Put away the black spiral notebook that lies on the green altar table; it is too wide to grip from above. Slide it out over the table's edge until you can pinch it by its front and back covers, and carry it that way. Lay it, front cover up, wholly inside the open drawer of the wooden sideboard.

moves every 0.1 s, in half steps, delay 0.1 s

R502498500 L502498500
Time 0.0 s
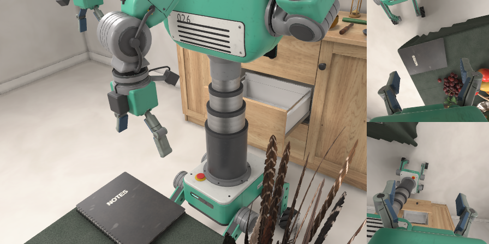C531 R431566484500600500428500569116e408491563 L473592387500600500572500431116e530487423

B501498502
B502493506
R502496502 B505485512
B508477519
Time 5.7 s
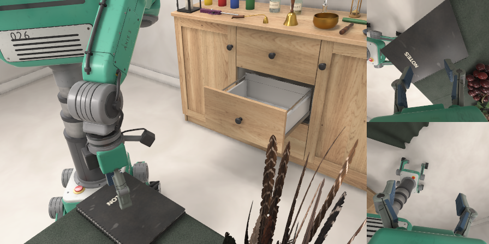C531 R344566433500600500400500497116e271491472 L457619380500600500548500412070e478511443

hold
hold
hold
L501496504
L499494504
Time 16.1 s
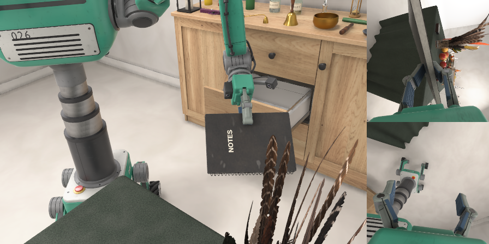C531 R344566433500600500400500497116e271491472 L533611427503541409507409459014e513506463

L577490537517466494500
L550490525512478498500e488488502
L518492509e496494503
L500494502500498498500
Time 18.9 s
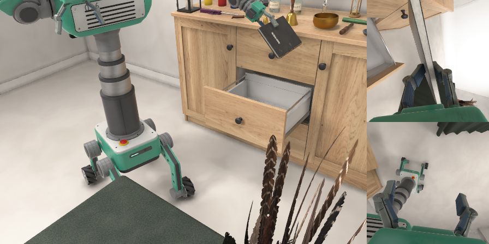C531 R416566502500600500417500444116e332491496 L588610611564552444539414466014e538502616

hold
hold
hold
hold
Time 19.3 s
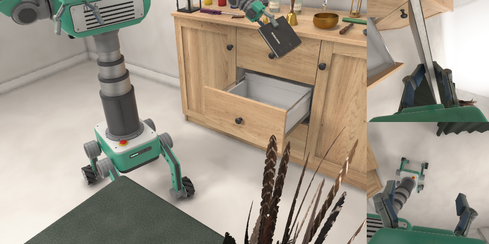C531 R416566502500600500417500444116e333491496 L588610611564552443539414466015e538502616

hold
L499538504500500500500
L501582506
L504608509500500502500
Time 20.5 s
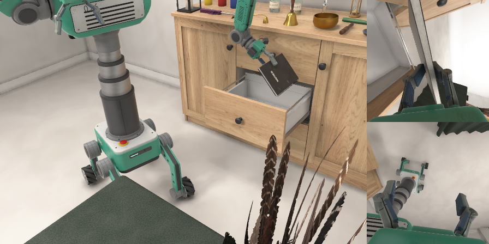C531 R416566502500600500417500444116e333491496 L591661615563555445541416464015e559552624

L502602508
L502602508500500502500e493600506
L502602510e485608507
L504602507e478606502
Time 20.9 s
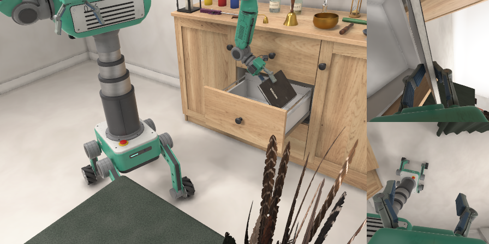C531 R416566502500600500417500444116e333491496 L592681616562556445542417463015e558568625

L503602505500498498500
L503602504
L501598504498500498500
L498570502
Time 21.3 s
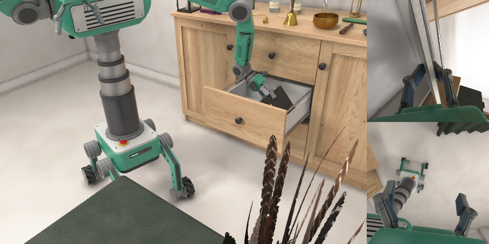C531 R416566502500600500417500444116e333491496 L594703617563555445541416464015e552592625

L495540503
L491520506
L484518509
L480516514
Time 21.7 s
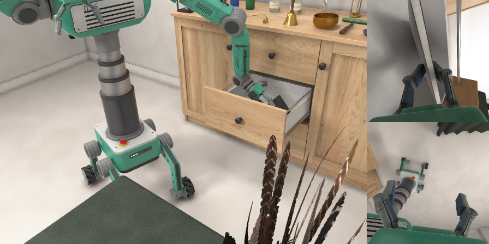C531 R416566502500600500417500444116e333491496 L593715618563554445541416465015e546604626

L480518514
L482518514
L484518511
L489510508
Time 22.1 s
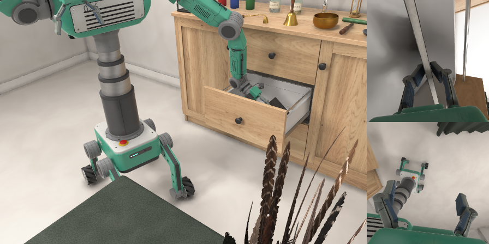C531 R416566502500600500417500444116e333491496 L590719621563554445541416465014e542610628

hold
L498496500
hold
L498496500502500500540
L498500500502500500540
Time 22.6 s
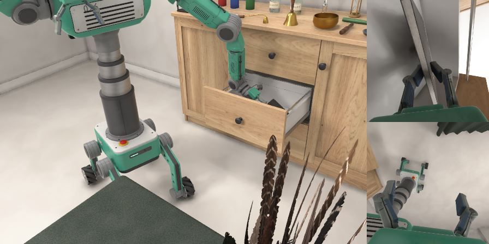C531 R416566502500600500417500444116e333491496 L589721622564554445541416465014e541612629

L498502500502500500540
L498506500500500502540
L498508500500500502540
L498512502502500500540
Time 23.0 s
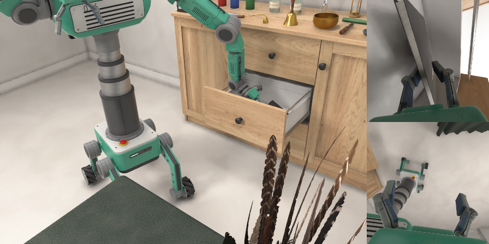C531 R416566502500600500417500444116e333491496 L588723622563554445542416465033e540613629

L496514503502500498535
L495516503
L493516504500500502500
L487510509506500507500
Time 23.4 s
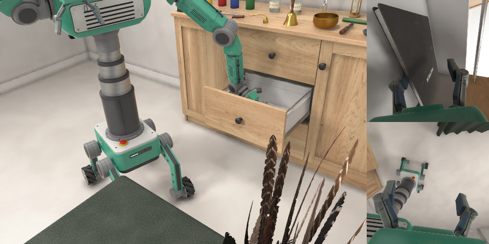C531 R416566502500600500417500444116e333491496 L588727623563554445541416464081e537617630

L483504516511500512500
L479500519513500516500
L479500519513500516500e521472494
L477500519515500515500
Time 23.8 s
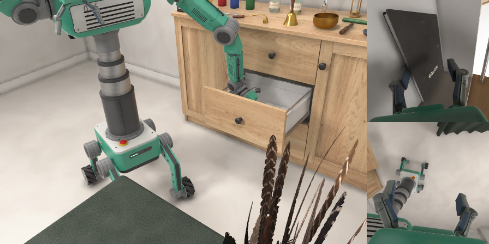C531 R416566502500600500417500444116e333491496 L584729626557565450549424458081e539614629

L479492517513500516500
L484460511508500511500
L489422508
L491398498
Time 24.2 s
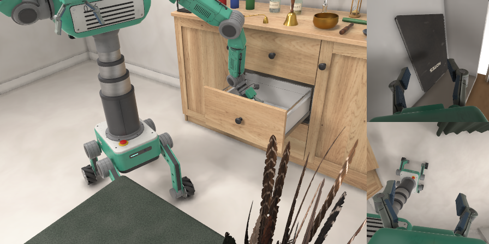C531 R416566502500600500417500444116e333491496 L581722629552572454554431453081e546603626

L494388489
L494386481e544388493
L494384479
L496384478
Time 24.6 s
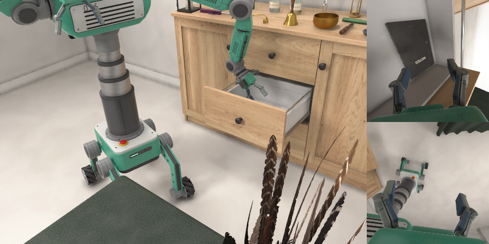C531 R416566502500600500417500444116e333491496 L579702626552572455555431453081e554586624

L496382478
L496382478
Re504500499 L496390480e504394489
L499428486
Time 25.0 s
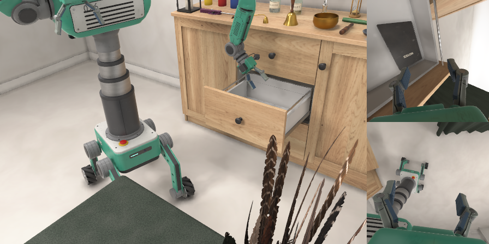C531 R416566502500600500417500444116e333491496 L578679622552572455555431453081e558562622

hold
hold
L500498500
hold
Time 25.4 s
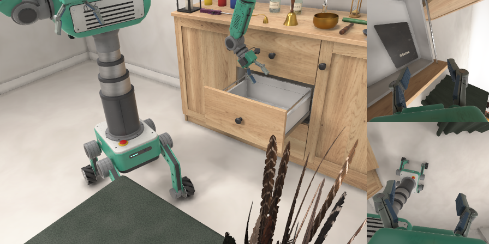C531 R416566502500600500417500444116e333491496 L578673621552572454555431453081e558553621

hold
hold
hold
hold
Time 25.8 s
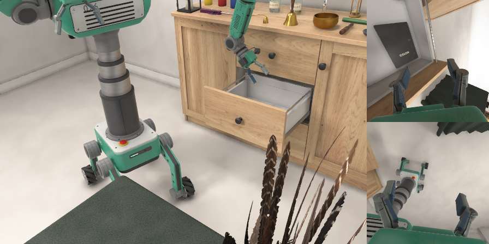C531 R416566502500600500417500444116e333491496 L578673621552572454554431453081e558554621

hold
hold
hold
hold
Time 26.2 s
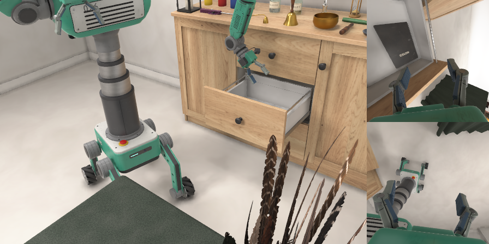C531 R416566502500600500417500444116e333491496 L578673621552572454554431453081e558554621

done
